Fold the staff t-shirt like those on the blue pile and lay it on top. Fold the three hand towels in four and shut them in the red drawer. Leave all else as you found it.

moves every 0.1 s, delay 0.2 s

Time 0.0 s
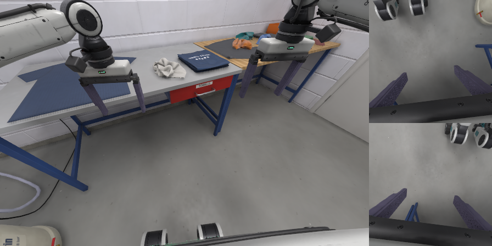C546 R570566351500600500401500489128e611513290 L445577339500600500401500489128e397521282 E494546

hold
E509497
E533489
E567479
E599468
E622461
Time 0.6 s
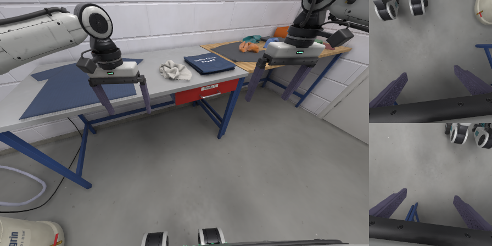C544 R584566342500600500400500501128e617514276 L458578345500600500400500501128e404522294 E501544

E630458
E623460
E600467
E566479
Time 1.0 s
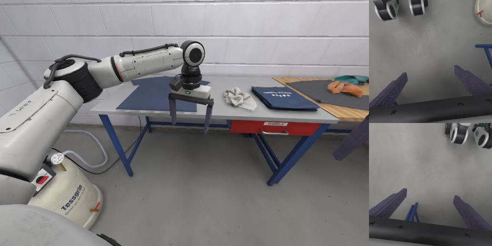C535 R625569291500600500411500546128e624516217 L514581351500600500411500546128e443525330 E528536

hold
hold
hold
hold
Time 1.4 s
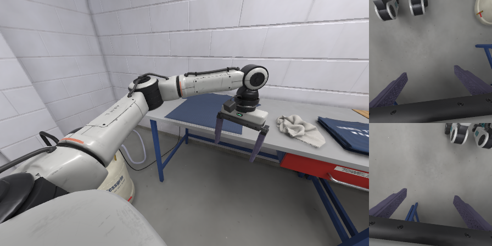C530 R637571253500600500428500570128e616518182 L548582342500600500428500569128e474527342 E545530

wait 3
E490499
E467497
E435495
E403493
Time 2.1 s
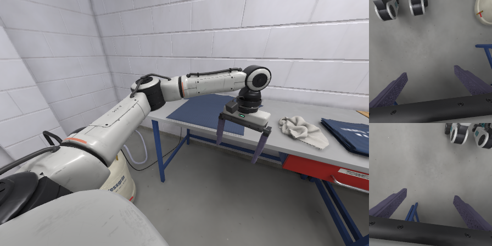C530 R637571253500600500428500570128e616518182 L548582342500600500428500569128e474527342 E545530

E376491
E359490
E352490
E357490
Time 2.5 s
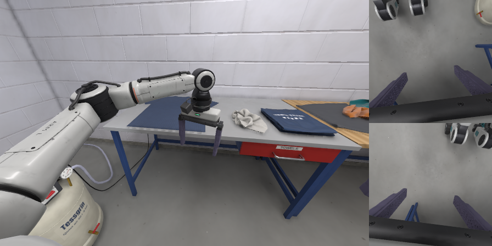C528 R614572308500600500405500532128e625519235 L496583351500600500405500532128e429528319 E519528

E374491
E401493
E435495
hold
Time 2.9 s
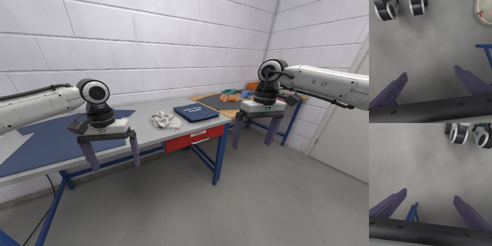C526 R550573358500600500404500473128e600520304 L428584325500600500404500472128e391528261 E485526

hold
hold
hold
hold
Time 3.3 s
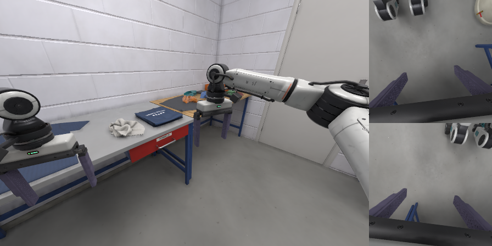C525 R528573364500600500410500457128e587520319 L413584312500600500410500457128e387529243 E475525

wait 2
R500498500 L500498500
R500494500e500494500 L500494500e500494500
R500488500e500487500 L500488500e500488500
R500483500e500482500 L500483500e500482500
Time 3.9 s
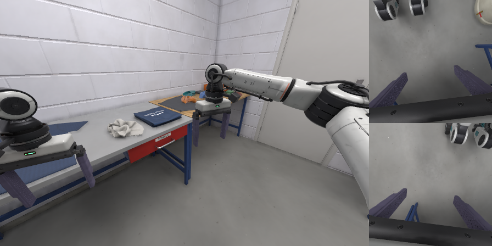C525 R528572364500600500410500457128e586520319 L413584312500600500410500457128e387529242 E475525

R500479500e500480500 L500479500e500480500
R500474500e499478500 L500474500e501477500
R500476500e499479500 L500476500e501478500
R500479500e500480500 L500479500e500480500
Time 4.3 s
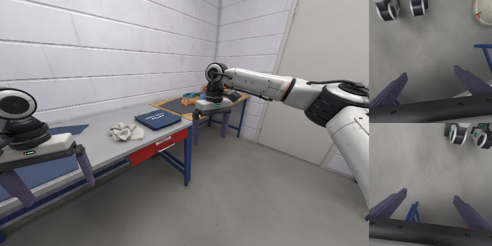C525 R528572364500600500410500457128e586521319 L413583312500600500410500457128e387530242 E475525

R500481500e500480500 L500481500e500480500
R500482500e500481500 L500482500e500481500
R500481500e500481500 L500481500e500482500
R500481500e500481500 L500481500e500481500
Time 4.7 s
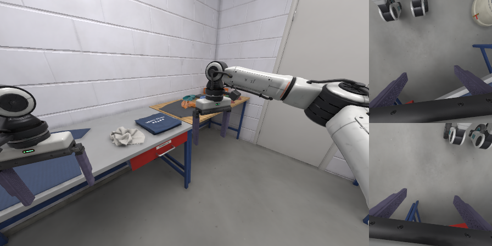C525 R528571364500600500410500457128e586520319 L413582312500600500410500457128e387529242 E475525

R500482500e500481500 L500482500e500481500
R500482500e500482500 L500481500e500481500
R500482500e500482500 L500482500e500482500
R500482500e500482500 L500482500e500482500
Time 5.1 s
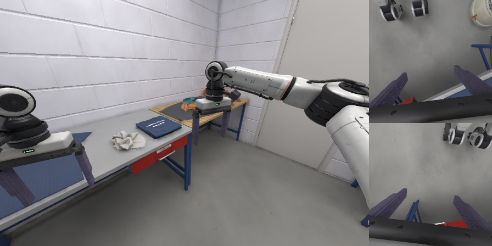C525 R527571364500600500410500457128e586519319 L413582312500600500410500457128e387528242 E475525

R500481500e500482500 L500482500e500482500
R500482500e500482500 L500482500e500482500
R500483500e500482500 L500482500e500482500
R500483500e500482500 L500483500e500483500
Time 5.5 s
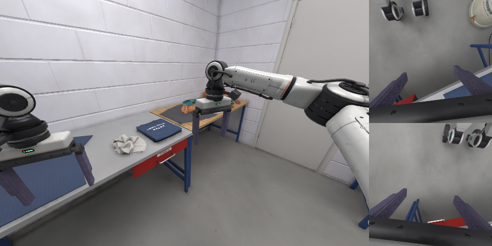C525 R528571364500600500410500457128e586520319 L413582312500600500410500457128e387529242 E475525

R500483500e500483500 L500483500e500483500
R500485500e501484500 L500485500e500484500
R500489500e501485501 L500489500e499485500
R500494500e501491501 L500495500e499491500
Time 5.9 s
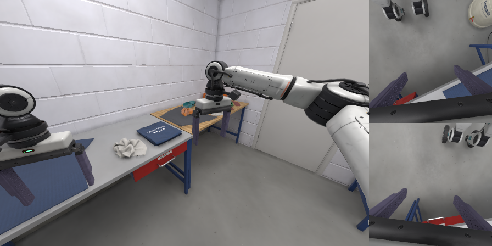C525 R527571364500600500410500457128e586519319 L413583312500600500410500457128e387528242 E475525

Re501497500
R500500500 L500500500
hold
hold
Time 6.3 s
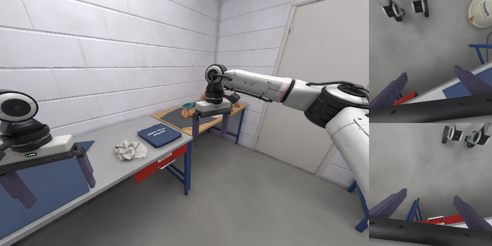C525 R528573364500600500410500457128e586520319 L413585312500600500410500457128e387529242 E475525

hold
E509512
E527539
E551572
E569598
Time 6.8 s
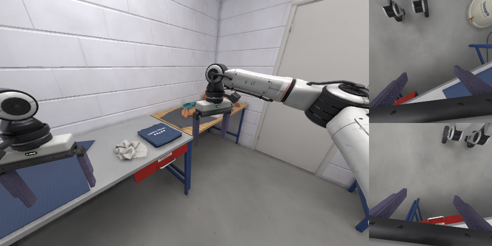C525 R529573364500600500409500458128e587520319 L414584312500600500409500457128e387529243 E475525

E577607
E570597
E549569
hold
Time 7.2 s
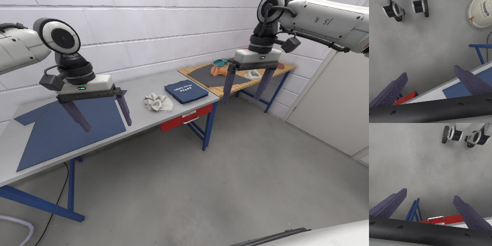C550 R567565354500600500401500486128e609512294 L442576338500600500401500486128e396521280 E493550

hold
hold
hold
hold
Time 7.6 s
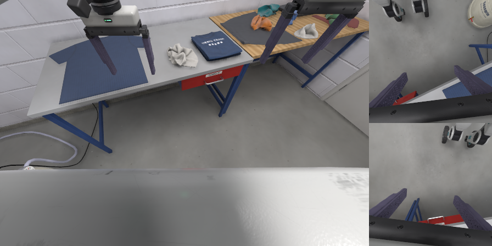C560 R581562347500600500400500499128e616509282 L456573348500600500400500499128e403518295 E500560

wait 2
E500491
E500472
E500454
E500451
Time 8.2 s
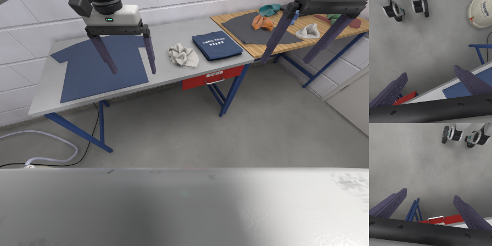C559 R582562347500600500400500499128e616509282 L456574348500600500400500499128e403518296 E500559

hold
hold
hold
hold
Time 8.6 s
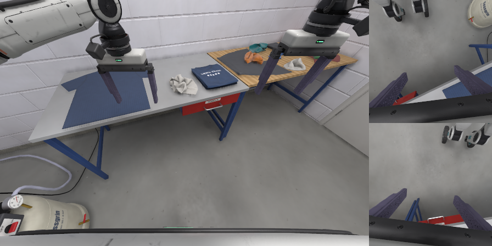C549 R582565344500600500400500499128e616512279 L456576345500600500400500499128e403521293 E500549

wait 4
B501500504
B503500511
B504500518
B506500524
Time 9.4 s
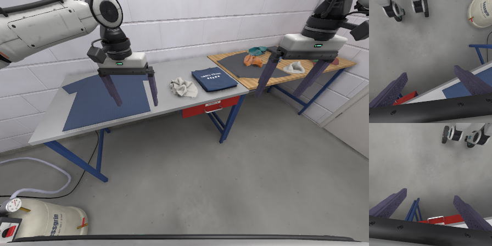C548 R582565344500600500400500499128e616512279 L456577345500600500400500499128e403521293 E500548

L499500500 B507500530
R499500501 B509500536
B510501542
B512501548
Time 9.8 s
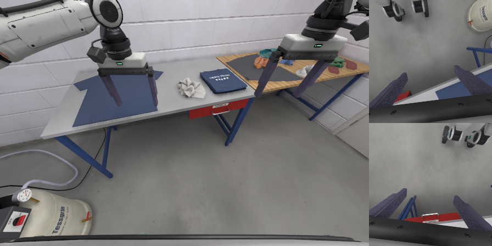C548 R582565344500600500400500499128e616512279 L456577345500600500400500499128e403521293 E500548

L499500500 B513501553
B514500558
B515501562
R499500500 B516501567
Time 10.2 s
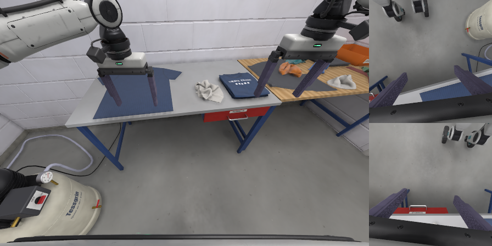C548 R582565344500600500400500499128e614512283 L456577345500600500400500499128e401521291 E500548

L499500500 B517501571
B518501574
B519501576
B519502579
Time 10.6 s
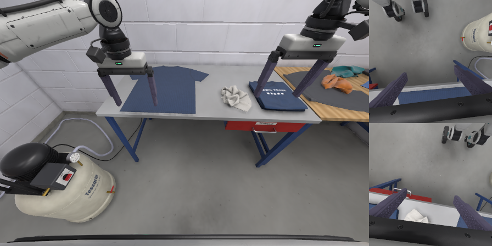C548 R581565344500600500400500499128e614512284 L455577345500600500400500499128e400521291 E500548

B519502581
L499501499 B520502582
B520501583
R500500501 L500500500 B520501584
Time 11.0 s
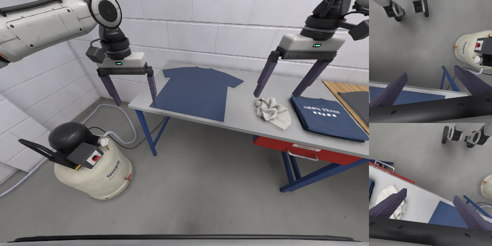C548 R581565344500600500400500499128e616512279 L455577345500600500400500499128e403521293 E500548

B520501583
B520502582
B519502581
B519501579
